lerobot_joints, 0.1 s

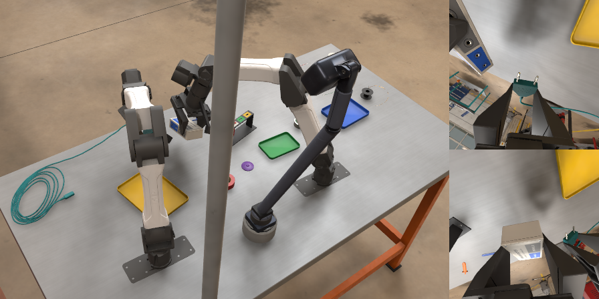R joints 41 29 73 60 90 45, 375 18 104, 24 21 -95, 3 98 22, 60. L joints 18 15 97 39 84 27, 450 135 96, 43 -24 -87, -6 95 -30, 40. Camera -646 619 1227, 57 -41 -71, -54 -84 6
{"right_j1.pos": 41.5, "right_j2.pos": 28.7, "right_j3.pos": 73.1, "right_j4.pos": 59.8, "right_j5.pos": 90.3, "right_j6.pos": 44.8, "right_grip.pos": 80, "left_j1.pos": 18.0, "left_j2.pos": 14.8, "left_j3.pos": 96.8, "left_j4.pos": 39.0, "left_j5.pos": 84.5, "left_j6.pos": 26.8, "left_grip.pos": 53}

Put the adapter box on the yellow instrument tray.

{"right_j1.pos": 39.1, "right_j2.pos": 29.9, "right_j3.pos": 69.1, "right_j4.pos": 64.0, "right_j5.pos": 84.1, "right_j6.pos": 47.0, "right_grip.pos": 66, "left_j1.pos": 16.8, "left_j2.pos": 11.9, "left_j3.pos": 101.1, "left_j4.pos": 33.8, "left_j5.pos": 80.3, "left_j6.pos": 28.3, "left_grip.pos": 40}
